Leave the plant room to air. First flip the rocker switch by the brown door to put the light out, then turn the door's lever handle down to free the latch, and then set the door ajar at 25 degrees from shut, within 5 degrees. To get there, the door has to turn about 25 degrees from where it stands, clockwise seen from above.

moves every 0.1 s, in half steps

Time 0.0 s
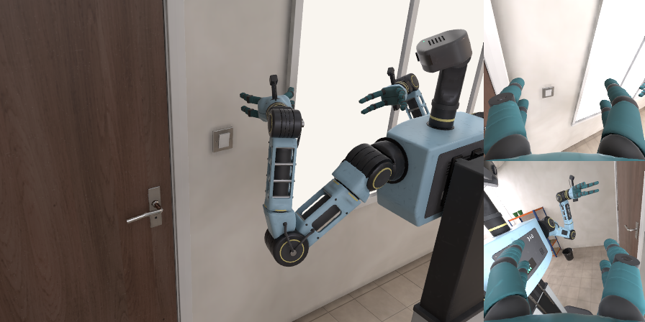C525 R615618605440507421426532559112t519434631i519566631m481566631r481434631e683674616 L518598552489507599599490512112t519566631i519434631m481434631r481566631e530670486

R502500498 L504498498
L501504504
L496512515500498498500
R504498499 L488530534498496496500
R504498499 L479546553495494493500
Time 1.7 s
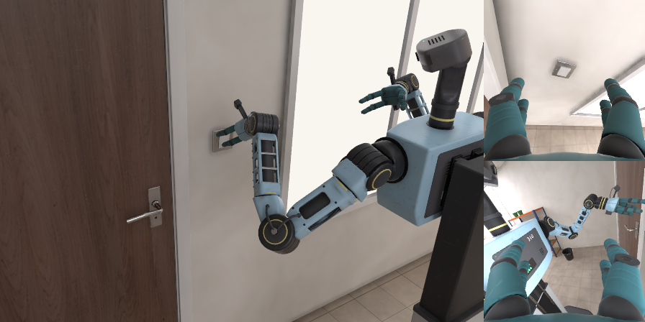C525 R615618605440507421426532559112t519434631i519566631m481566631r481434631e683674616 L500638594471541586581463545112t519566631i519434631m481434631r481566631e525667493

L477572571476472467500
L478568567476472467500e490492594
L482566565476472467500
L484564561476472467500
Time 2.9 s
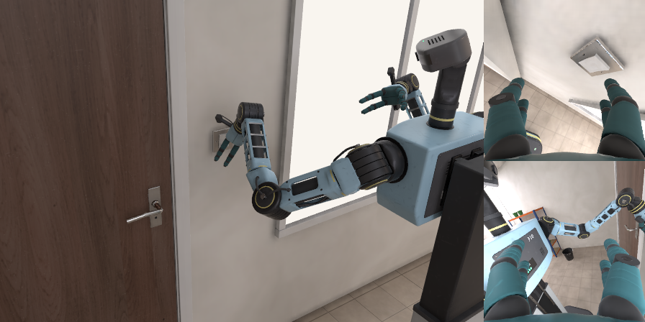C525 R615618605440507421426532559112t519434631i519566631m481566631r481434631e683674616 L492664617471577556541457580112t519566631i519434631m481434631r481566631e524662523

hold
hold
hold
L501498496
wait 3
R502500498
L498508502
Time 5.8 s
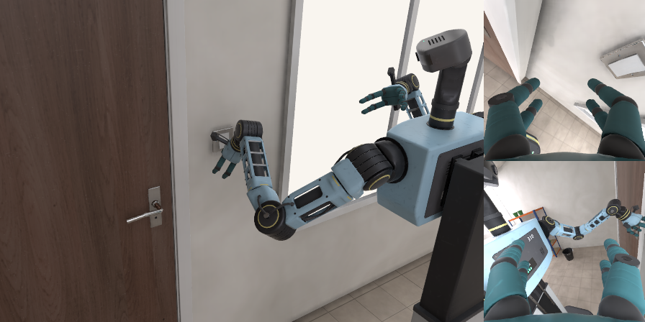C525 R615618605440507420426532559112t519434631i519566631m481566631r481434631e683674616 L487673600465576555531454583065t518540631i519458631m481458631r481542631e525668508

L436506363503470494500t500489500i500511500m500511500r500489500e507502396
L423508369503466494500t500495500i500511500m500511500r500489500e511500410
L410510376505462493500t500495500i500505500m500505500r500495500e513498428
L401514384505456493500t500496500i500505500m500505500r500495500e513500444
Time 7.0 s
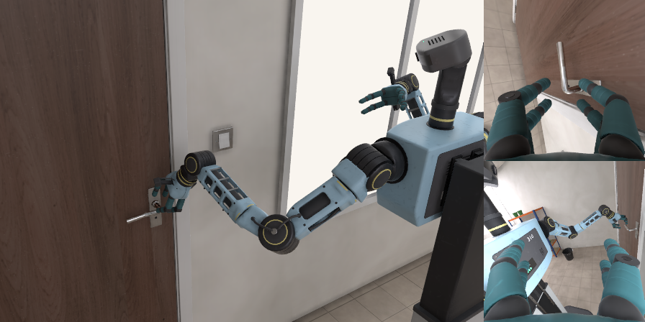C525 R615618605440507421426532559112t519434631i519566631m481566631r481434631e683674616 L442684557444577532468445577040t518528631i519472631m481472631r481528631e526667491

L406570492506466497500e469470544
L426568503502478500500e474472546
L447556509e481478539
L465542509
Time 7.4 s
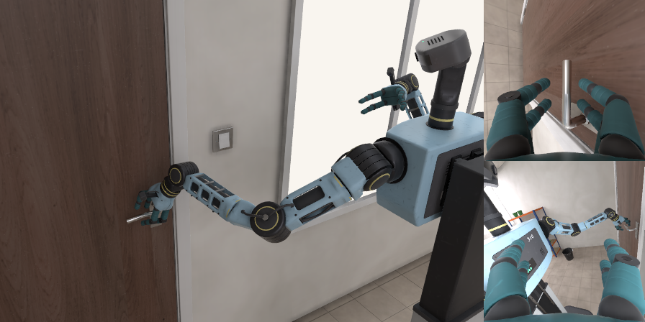C525 R615618605440507421426532559112t519434631i519566631m481566631r481434631e683674616 L427696557441577524456444570040t518528631i519472631m481472631r481528631e521662497

L481524506
L492510503
hold
hold
L502498500
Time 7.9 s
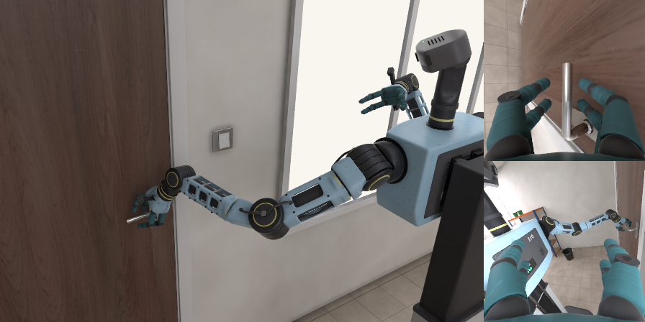C525 R615618605440507421426532559112t519434631i519566631m481566631r481434631e683674616 L425698557441577524456444570040t518528631i519472631m481472631r481528631e520661500

hold
Lt500494500i500506500m500506500r500494500
L502494498
L500490498t500494500
Lt500494500i500506500m500506500r500494500
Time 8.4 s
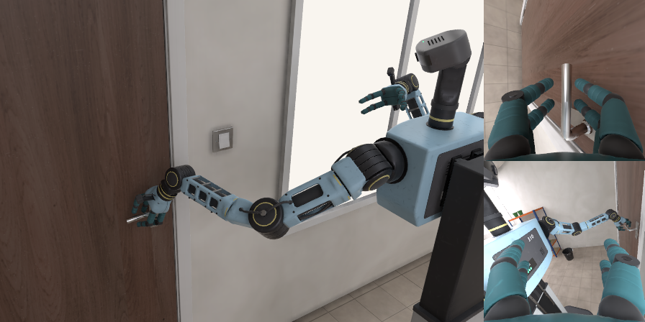C525 R615618605440507421426532559112t519434631i519566631m481566631r481434631e683674616 L425698557441577524456444570029t518522631i519477631m481477631r481523631e520661500

Lt500494500i500506500m500506500r500494500
Lt500494500i500506500m500506500r500494500
Lt500494500i500506500m500506500r500494500
Lt500494500i500506500m500506500r500494500
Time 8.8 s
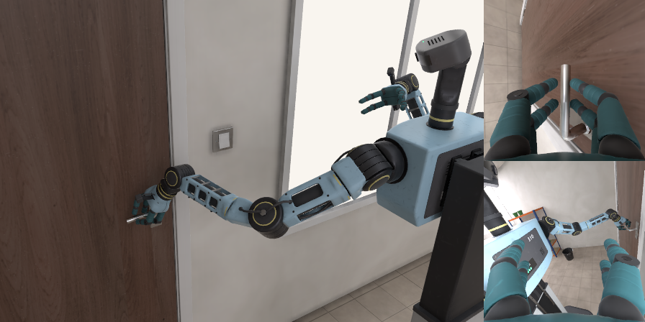C525 R615618605440507421426532559112t519434631i519566631m481566631r481434631e683674616 L425697557441577524456444570015t518515631i519484631m481484631r481516631e520661500

Lt500494500i500506500m500506500r500494500
Lt500494500i500506500m500506500r500494500
Lt500498500i500506500m500506500r500500499
Lt500500499i500506499m500501499
Li500506500r500501499
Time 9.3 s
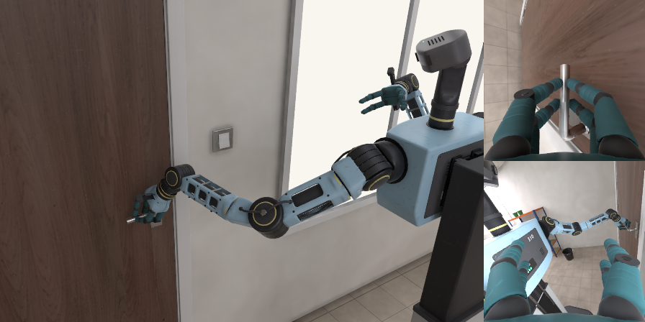C525 R615618605440507421426532559112t519434631i519566631m481566631r481434631e683674616 L425697557441577524456444570004t518511631i519491631m481488632r481515631e520661500

L502498500t500492497i500508496m500511495r500489496
Lt500480491i500523487m500527486r500472486
Lt500472483i500535472m500539472r500460472
Lt500472482i500537469m500542467r500458468
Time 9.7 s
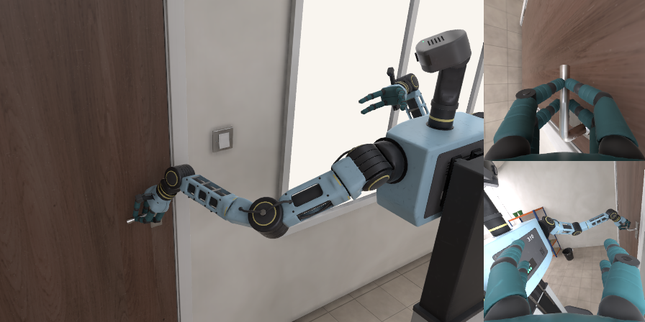C525 R615618605440507421426532559112t519434631i519566631m481566631r481434631e683674616 L424698557440577524456444570000t518508630i519493630m481490631r481511630e520661500

L504496499502500500500i500538468
Lt500477486i500533476m500536475r500465477
Lt500480489i500529480m500532480r500470481
hold
L504498498503500496500r500469481
L504504498509498493500
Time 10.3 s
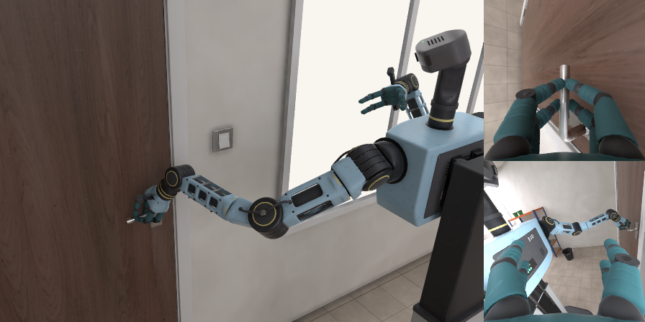C525 R615618605440507421426532559112t519434631i519566631m481566631r481434631e683674616 L424698557440577524455444570000t518508630i519493630m481490631r481511631e520661500

L502510498515496488500
L502518498520494481500t500477487i500532477m500536475r500466477
L504524499525492477500t500475484i500535472m500539471r500463473
L504530499529490472500t500477486i500532476m500535475r500466477
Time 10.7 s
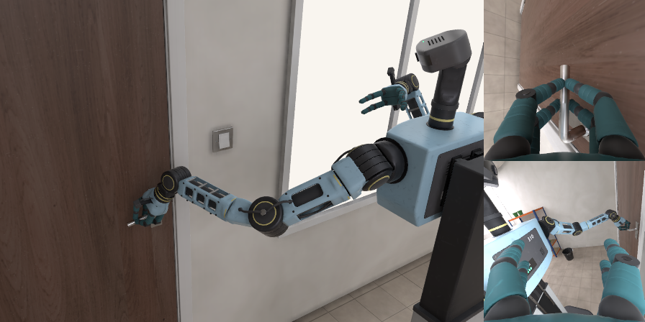C525 R615618605440507421426532559112t519434631i519566631m481566631r481434631e683674616 L424700557446579529449442563000t518508630i519494630m481491631r481510631e520660502

L506532501530486470500t500475484i500535472m500538471r500463473
L508532503530486468500t500472482i500538468m500540468r500461469
L509528505528486468500
L511526505524488471500r500462470
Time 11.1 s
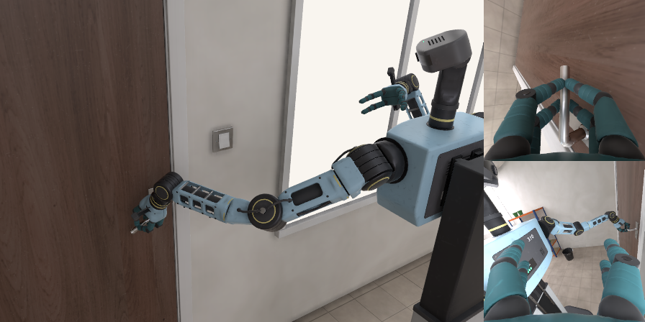C525 R615618605440507421426532559112t519434631i519566631m481566631r481434631e683674616 L425705558456582538435442550000t519508630i519494630m481493630r481509630e519660505

L509520505519490477500m500538469
L508514503514492482500t500474484i500536471m500535473r500465474
Lt500473483i500536470m500535472r500465473
Lt500474484i500536472m500534474r500466475
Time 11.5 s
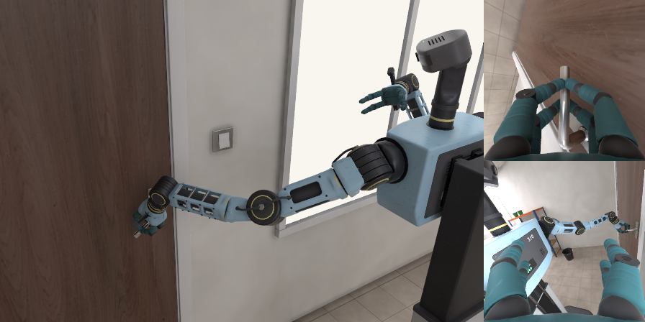C525 R615618605440507421426532559112t519434631i519566631m481566631r481434631e683674616 L426708559463583542427446542000t519508630i519494630m481494630r481508630e518658508

L504500499504500498500t500473483i500536470m500535473r500465474
Lt500472481i500538468m500537468r500463470
hold
hold
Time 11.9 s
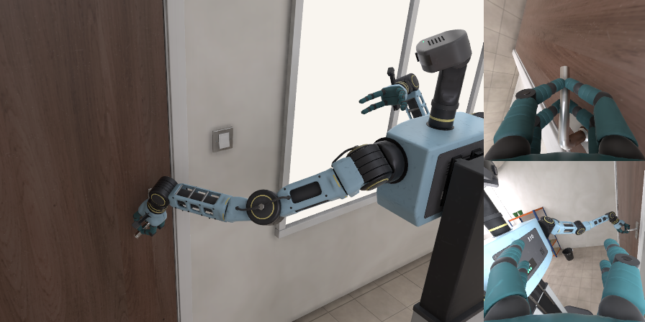C525 R615618605440507421426532559112t519434631i519566631m481566631r481434631e683674616 L427708559463583543427446541000t519507630i519494630m481494630r481507630e518658508

L506500487
L513500476502504498500
L522498455502510498500
L530498434502514498500
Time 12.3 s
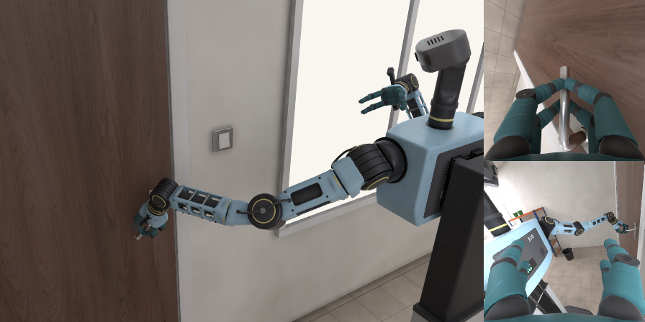C525 R615618605440507420426532559112t519434631i519566631m481566631r481434631e683674616 L428709556464583543427446543000t520506629i519494630m481494630r481507630e519660505

L537496409498520502500t498474483m500537469e523526414
L540492390495524509500e532524399
L541486380490528515500t498477485m500537468r500463469e538518390
L537480376485530522500e542512390
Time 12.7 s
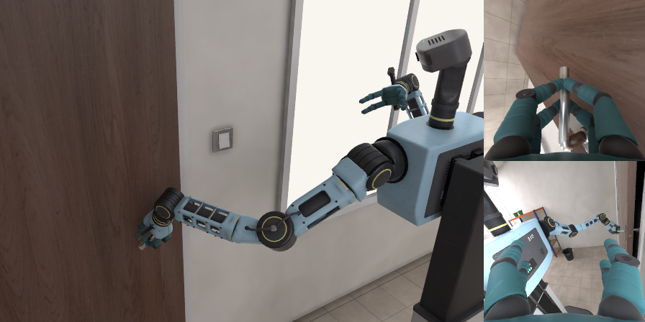C525 R616618605440507420426532559112t519434631i519566631m481566631r481434631e683674616 L434707540464583543436445553000t520504628i519494630m481494630r481507630e524664490

L531478381483530526500e546508399
L526476388482528531500
L523474394482528533500t498476485m500537469r500464470
L521472397480528533500
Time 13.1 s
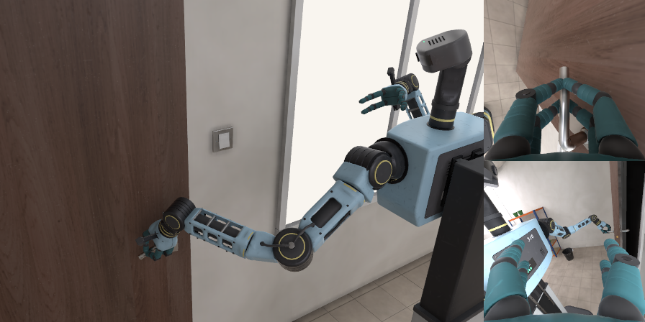C525 R615618605440507420426532559112t519434631i519566631m481566631r481434631e683674616 L438704523456580540454442567000t520504628i519494630m481494630r481507630e532666474

L521470395480528533500
L520470391480528533500
L520470385482528531500
L519470381481528527500
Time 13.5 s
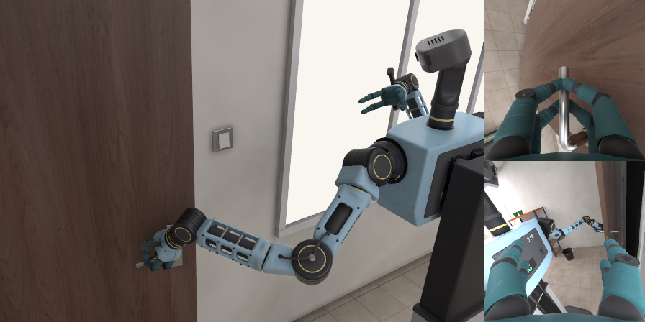C525 R615618605440507420426532559112t519434631i519566631m481566631r481434631e683674616 L441701507447576537474443578000t521503628i519493630m481494630r481507630e542667464

L516474389484526520500
L514480401487524512500
L511484424491520505500
L507486447494516499500
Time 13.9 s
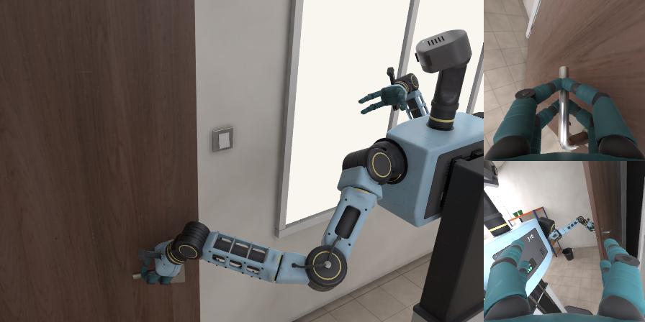C525 R615617604440507420426532559112t519434631i519566631m481566631r481434631e683674616 L443699492445574538486447584000t521502627i519493630m481493631r481507629e548666458

L506488469
L506490485498508496500
L505490495
hold
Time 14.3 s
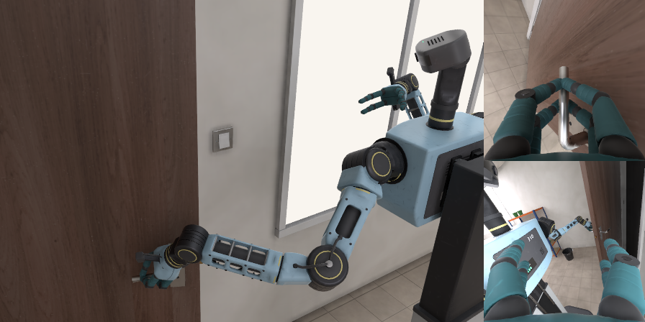C525 R615618605440507421426532559112t519434631i519566631m481566631r481434631e683674616 L443699489446575538489448585000t521502627i519493630m481493631r481507629e549666458

hold
L506490499t498479486i500538468r500465471
L506490499t498491494i500526482m500525482r500477484
L508486497t498517503i500494498m500494498r500508499
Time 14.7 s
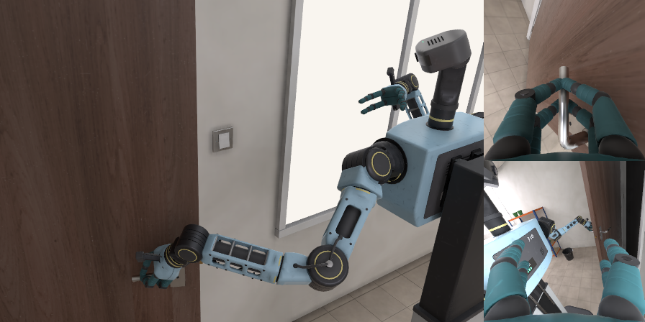C525 R615618605440507421426532559112t519434631i519566631m481566631r481434631e683674616 L443698489445575538489449585000t521502627i519493630m481493631r481507629e549666457

L511482495t499533505i500469501m500469501r500531502e494498503
L521474489t499534505i500466502m500465500r500536502
L528466480t499527501i500468501m500467499r500531501
L536452469t499513499i500485499m500485499r500514499
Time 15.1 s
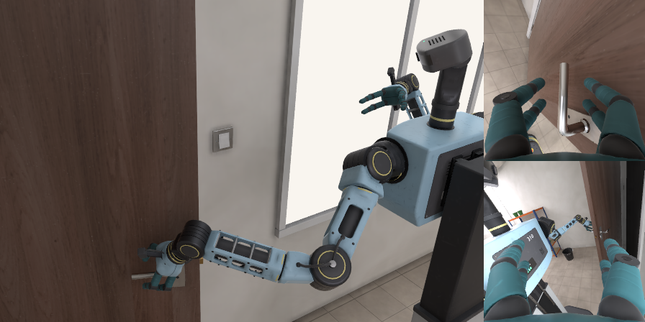C525 R615618605440507420426532559112t519434631i519566631m481566631r481434631e683674616 L445695488447575539489449585056t519536632i519464632m481463631r481537632e549665457

L547436456t499505499i500495499m500496499r500504499
L559422438m500501500
L567414421
L569414407
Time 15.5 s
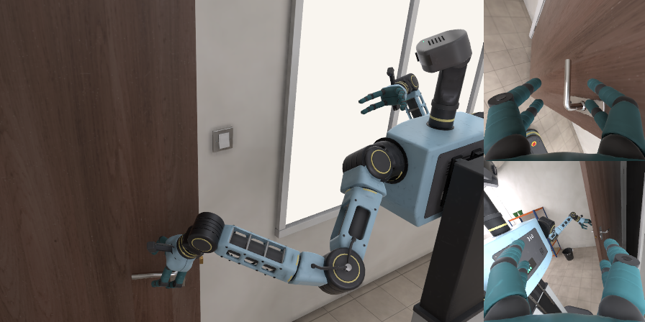C525 R615618605440507420426532559112t519434631i519566631m481566631r481434631e683674616 L454683478447576539489449585066t518541631i519459631m481458631r481542631e555664453

L564420401
L553436413
L540454430
L524472455
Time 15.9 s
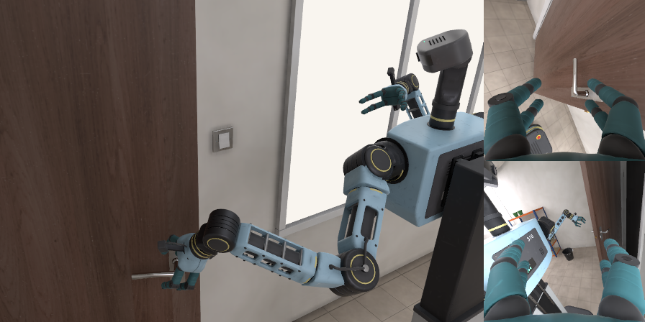C525 R615618605440507420426532559112t519434631i519566631m481566631r481434631e683674616 L461674466447576539489449585066t518541631i519459631m481458631r481542631e561662449

hold
hold
hold
hold
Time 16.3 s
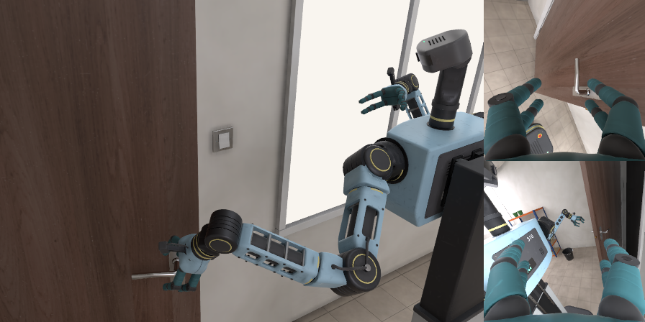C525 R615618605440507420426532559112t519434631i519566631m481566631r481434631e683674616 L462672463448576539489449585066t518541631i519459631m481458631r481542631e561661448

hold
L504498499
hold
hold
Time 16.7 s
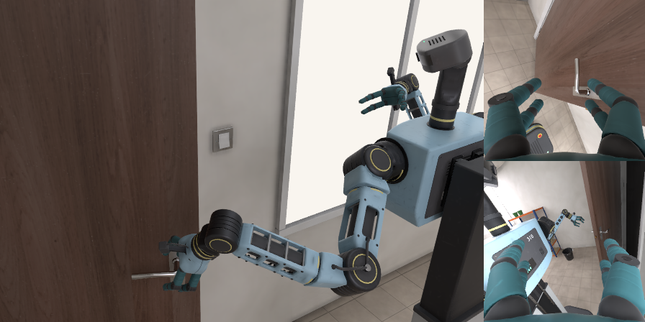C525 R615618605440507421426532559112t519434631i519566631m481566631r481434631e683674616 L462672463448576539489449585066t518541631i519459631m481458631r481542631e561661448

hold
hold
hold
hold
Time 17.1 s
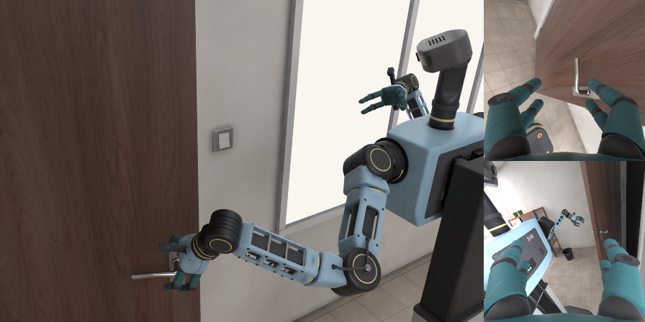C525 R615618605440507421426532559112t519434631i519566631m481566631r481434631e683674616 L462672463448576539489449585066t518541631i519459631m481458631r481542631e561661448

done
